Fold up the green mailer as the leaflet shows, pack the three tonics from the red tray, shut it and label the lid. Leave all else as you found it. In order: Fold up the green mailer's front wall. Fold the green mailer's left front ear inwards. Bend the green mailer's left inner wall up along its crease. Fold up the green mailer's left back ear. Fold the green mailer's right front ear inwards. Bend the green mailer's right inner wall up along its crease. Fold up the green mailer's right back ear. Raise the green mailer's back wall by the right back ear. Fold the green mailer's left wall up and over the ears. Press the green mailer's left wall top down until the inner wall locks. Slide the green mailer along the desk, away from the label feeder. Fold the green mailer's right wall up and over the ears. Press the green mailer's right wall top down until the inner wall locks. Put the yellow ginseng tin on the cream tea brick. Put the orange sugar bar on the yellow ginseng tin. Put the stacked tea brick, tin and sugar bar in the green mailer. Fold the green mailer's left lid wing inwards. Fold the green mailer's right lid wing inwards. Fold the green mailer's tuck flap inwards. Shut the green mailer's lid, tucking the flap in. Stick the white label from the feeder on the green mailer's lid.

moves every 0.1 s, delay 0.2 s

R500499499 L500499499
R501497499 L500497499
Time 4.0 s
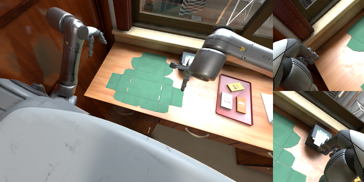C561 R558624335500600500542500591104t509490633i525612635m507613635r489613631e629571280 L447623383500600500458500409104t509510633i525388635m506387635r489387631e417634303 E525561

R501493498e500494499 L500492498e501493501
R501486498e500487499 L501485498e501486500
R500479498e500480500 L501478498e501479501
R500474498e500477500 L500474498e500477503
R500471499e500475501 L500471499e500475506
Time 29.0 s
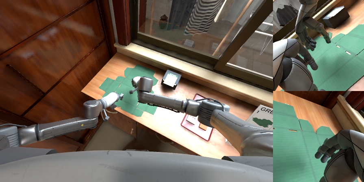C559 R500694372500600501463499593059t512514634i525588635m506588635r489589631e581626299 L472694342517596522441528424027t515480622i517420624m507453580r489456571e381624265 E502558

R502525505500498501500 L511511495501499500500i499498501m500500501r500500501
R501523501 L512511495
R501517499 L511511494501499499500i500499500
R500513499 L511510494t500499500
R501516498 L510510495500499500500e512509496
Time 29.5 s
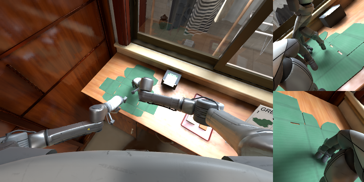C559 R501705377500600500459500591059t512513634i525587635m506587635r489589631e576627299 L478700339517596523443529423027t515480622i517420624m507453581r489456572e388631261 E502558

R502517497m500502500 L507507498500499500500e508505500
R502517497m501503501 L503504501
Rt500502501i501502501
Rt500503501
Ri501504501m501504501
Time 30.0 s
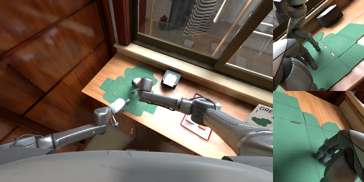C559 R500705378500600500459500591059t512511634i524586635m506586634r489589631e574627301 L480704339517596524444530423026t515479622i517420623m507453581r489456572e392634261 E502558

Rt501504501m500505502
L499500502
Rt501505500i502505501
Rm500505502 L499500502
Rt501505500i502506501
Rm500506501
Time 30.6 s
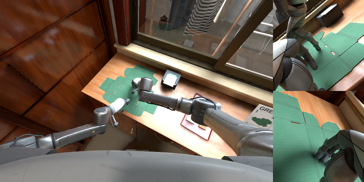C559 R500705378500600500459499591059t512512634i524586635m507587635r489589631e574627301 L480704340517596524444530423026t515479622i517420623m507453581r489456572e391633261 E502558

Rt501506500
R502516497i502506500m500506501 L501503502501500500500
R502514497 L502508504504500501500
Ri502506500 L503510507505500502500
R501513498 L505506510504500501500
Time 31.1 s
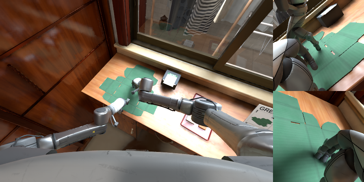C559 R500705378499600501459499591059t512513634i525588635m507589635r489589631e575627301 L481705340517595526444531423026t515479622i517420623m507453581r489456572e393635259 E502558

L505502510
R501513498t501505501 L503502507501500499500
Lt501495501
L501503505t501493501
Rm500503502 L501503505501500500500t501492502
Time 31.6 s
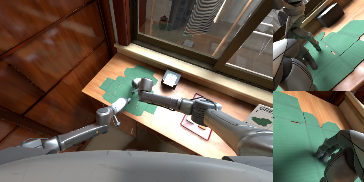C558 R501705378500600500459500591060t513514634i526590636m507590635r489589631e575627301 L482706343516594529444533424031t514484621i517420623m507453581r489456572e397637259 E502558

R501513499500501500500i500502500 Lt501491502
Rm500502502 Lt502490502
Ri499500500 Lt502489501
Rt500504500i499501500m500501501 L501501505503500498500t502488501
Rt500508499i499496500m500498500 L498499505505500497500t502488501
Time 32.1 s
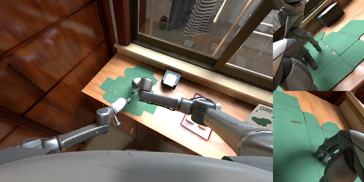C558 R501705379501600500459500591061t512513634i526592636m507589635r489589631e575627302 L482706343515594529444533424030t514483622i517420623m507453581r489456572e397637259 E502558

Rt501514499i499493500m500497500 L497497504505500497500t502487501
Rt501517498i499491500m500496500 L498496504
Rt501517498 L501493502t500503499
Rt501516499 L502489502500501500500t499507499
Rt500511499i499494500m500498500 L502488503498500501500
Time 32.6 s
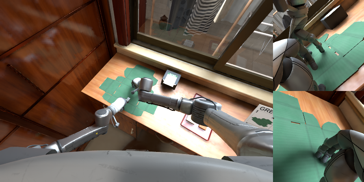C559 R500705378500600500459500591058t513514634i525590635m506587635r489589631e574627301 L481704344518592534445538426019t516471623i517420623m507453581r489456572e399639252 E502558

R503513496t500505500m500499500 L503486505496500502500t499504500
Rt500503500i499496500m500501500 L504486507496500502500e485483536
Rt500501500 L505486510496500502500e489483537
Ri500497500 L507487512495500503500e494484536
Rt499500500 L509488515495501503500e500485536
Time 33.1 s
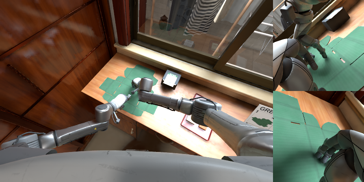C559 R500705378500600500459499591055t513517634i525589635m506586635r489589631e575627300 L483697346516594529444533424026t515478622i517420623m507453581r489456572e392632266 E502558

Ri500498500 L509493517494500502500e504487535
Rt500499501 L508500518492497502500e507488535
L504506517491497502500
L498510516494499502500
Rt499498500 L495509512
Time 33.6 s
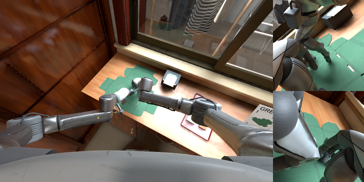C559 R500705378500600500459499591055t513517633i525589635m506586635r489589631e575627300 L486695354511598518445521419026t515478622i517420623m507453581r489456572e394626283 E502558

L496505506
hold
Rm500502501
Ri500499500
hold
hold
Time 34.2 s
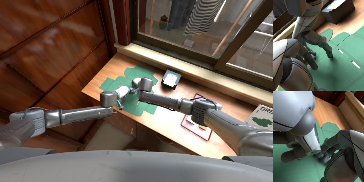C559 R500705378500600501459499591056t513516633i525589635m506586635r489589631e575627300 L484698357511598516444519419026t515478622i517420623m507453581r489456572e395625286 E502558

L501501499
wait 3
L494505480503501498500
L488511461506502496500
L487519455509502496500
L491523464511501497500
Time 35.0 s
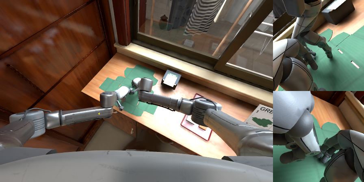C559 R500705377500600501459499591056t513516633i525589635m506586635r489589631e575627299 L483700351512598518444522420026t515478622i517420623m507453581r489456572e392629275 E502558

L497519483508501499500
L503509501505500499500
L506499509504500498500
L503498505505500497500
L501497504t501494501
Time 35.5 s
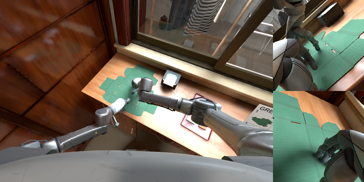C559 R500705378500600501459499591056t513517633i525590635m506587635r489589631e574627301 L481706343516594531444534425030t514483622i517420623m507453581r489456572e398638255 E502558

L500495503t501492501
L502491505e494495510
L503489503499500500500t500499500e488491517
L503487504497500501500e486487525
L503487505496500502500t500502499e486486528
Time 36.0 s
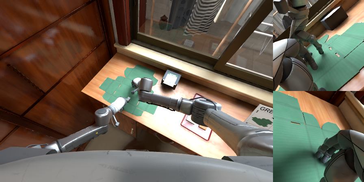C559 R500705378500600501459499591056t513516633i525589635m506586635r489589631e575627300 L482703344518592534445538426024t515477623i517420623m507453581r489456572e397638255 E502558

L502491504e491489521
Le496495509
hold
L500500499
hold
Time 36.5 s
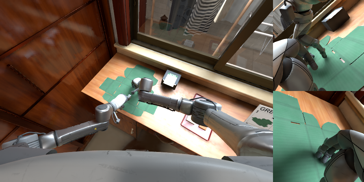C559 R500705378500600501459499591056t513516633i525589635m506586635r489589631e575627300 L482699345516594531444534425026t515479622i517420623m507453581r489456572e393634263 E502558

hold
L500507493496509505500
L499515485492518510500
L497521487490518511500
L497521493490512509500
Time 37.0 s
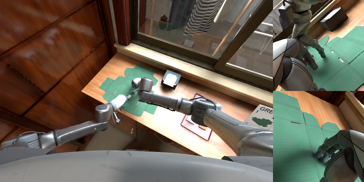C559 R500705378500600501459499591056t513517633i525590635m506587635r489589631e574627300 L482701343514595526436529429026t515479622i517420623m507453581r489456572e389629271 E502558

L500514501494506506500
L503506506
L506502508499501500500
L506502509501501499500
L504501508507501496500t501494501
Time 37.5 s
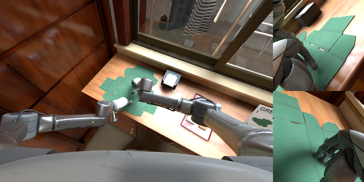C559 R500705378500600501459499591056t513517633i525590635m506587635r489589631e575627300 L482708341507599514424515437030t514482621i517420623m507453581r489456572e390623284 E502558

L502500506513500493500t501490502
L501499504517500490500t502486502
L500500503519501490500t503483501
L499502502519501490500t503480501
L498503502519501490500t504478500
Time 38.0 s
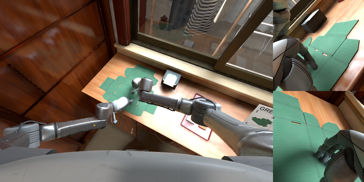C559 R501705379500600501459499591056t513517633i525590635m506588635r489589631e575627301 L484706343517594530426532441038t513490622i517420623m507453581r489456572e396636262 E502558

L498504502518500490500t504477499
L499504502517500490500t504477499
L501502503512500492500t504478499
L503500503507500495500
L504498505t503481497
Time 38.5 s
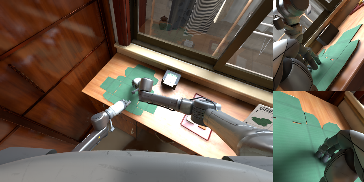C558 R501705379500600501460499591055t513519633i525591635m506589635r489589631e575627301 L482704342528579555432557453029t514482623i517420623m507453581r489456572e421648231 E502558

L505495505t503481497
L506491507500501499500
L506489507497501501500t503482497
hold
Lt503485497
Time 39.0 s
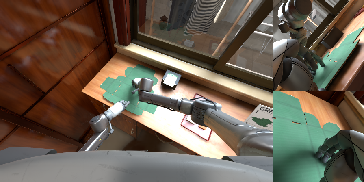C559 R501705379500600501459499591056t513518633i525590635m506589635r489589631e575627301 L482701341529578556433558454025t515478623i517420623m507453581r489456572e418647231 E502558

L502500501t499506500
L500499499t498515502
Lt497515502
hold
R501511495 L498499502498499500500
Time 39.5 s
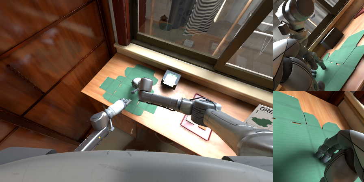C559 R500705378500600501460499591056t513517633i525590635m506588635r489589631e574627300 L483700342529579555432557453020t516473622i517420623m507453581r489456572e417647232 E502558

R501501496 L493493513490494500500
R501490497e508495504 L487486525483488501500t500501500
R500479500e511491508 L481485534480485502500
R500473501500499500500t500498501 L477489538480484503500
R506480494500494500500 L476495543481484504500e466453589
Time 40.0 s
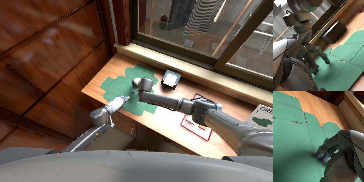C559 R501702377500600500460500592058t513515633i525588635m506588636r489589631e577626301 L479697348523587544438548437026t515479622i517420623m507453581r489456572e397638252 E502558

R512489487500488500500 L476499546481484506500e485456581
R516496484499485500500 L476500549482485507500e498459573
R515497484499484500500 L476500550482485507500e508461567
R515497484500484501500 L475500552483485506500e516463563
R514496484500484501500 L477501552483485506500
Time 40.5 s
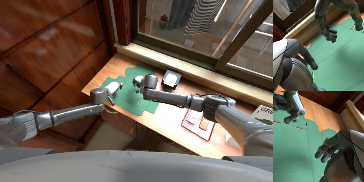C559 R505695373501600500445500584059t512513634i525588635m506588636r489589631e590620302 L465697371507598516458518411026t515479622i517420623m507453581r489456572e389617290 E502558

R515496484499484500500 L482504549484487506500
R514497485499486500500 L489507546485489505500
R510498489499491500500 L494510543487491504500
L499512537489493503500
L501514521494496502500
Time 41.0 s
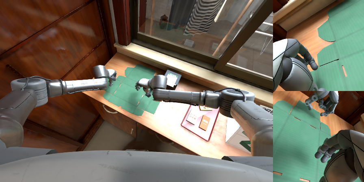C559 R512694365500600501425500566059t512513634i525588635m506588636r489589631e601612303 L454700396498599487480487403026t515479622i517420623m507453581r489456572e407603315 E502558

L502515505
L502512490
L502505482
L499501478501499500500
L496500479
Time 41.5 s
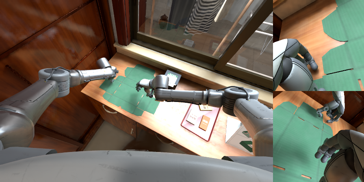C559 R512694364500600500424500565059t512513634i525588635m506588636r489589631e601612303 L454707401497598479485479403026t515479622i517420623m507453581r489456572e417605318 E502558

L495500479500498500500e483501493
L496500479
L495500479
L495500479500498499500
L497499479500497499500
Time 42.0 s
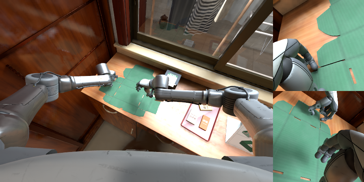C559 R512694364500600500424500565059t512513634i525588635m506588636r489589631e601612304 L452707391497598480488480403026t515479622i517420623m507453581r489456572e406606313 E502558

L500500478499497500500
L503500477499497500500
L503500477500497500500
L503500477500497500500
L503500478499497500500e494502493
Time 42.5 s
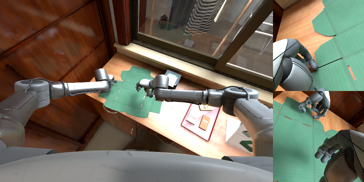C559 R512694364500600500424500565059t512513634i525588635m506588636r489589631e601612304 L452707381498598480493480402026t515479622i517419623m507453581r489456572e398609306 E502558

L505500481499497500500e497502496
L508500483500497500500e500504496
L510500484500497500500
L510500484499497500500
L510500484499497500500
